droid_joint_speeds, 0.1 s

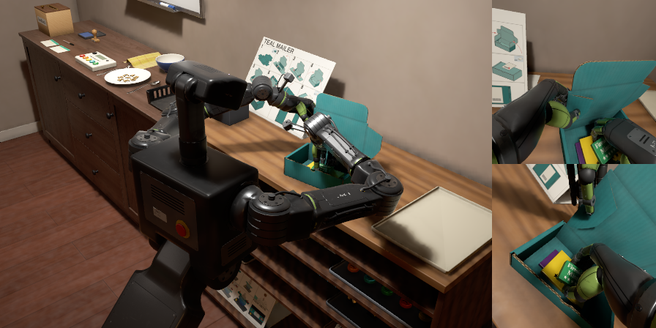R joints 84 24 -75 99 55 -83 57, 536 -23 42, 0 0 -100, 97 25 0, 48, tips 16 14 124, 21 78 126, 4 77 125, -12 78 122, -27 74 109. L joints 81 37 -63 90 72 -56 69, 609 54 137, 3 -71 -71, -100 -5 0, 1, tips 15 -42 122, 20 -59 124, 4 -59 124, -12 -58 121, -27 -58 109. Torso joints 312. Base. Camera -675 -811 878, 64 59 -50, 67 -74 -1

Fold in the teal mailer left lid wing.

[0.00, 0.00, 0.00, 0.00, 0.00, 0.00, 0.00, 0.36, 0.000, 0.000, 0.000, 0.000, 0.000, 0.000, 0.000, 0.000, 0.000, 0.000, 0.000, 0.000, 0.000, 0.000, 0.000, 0.00, 0.00, 0.00, 0.00, 0.00, 0.00, 0.00, 1.00, 0.000, 0.000, 0.000, 0.000, 0.000, 0.000, 0.000, 0.000, 0.000, 0.000, 0.000, 0.000, 0.000, 0.000, 0.000, 0.000, 0.000, 0.000, 0.00]
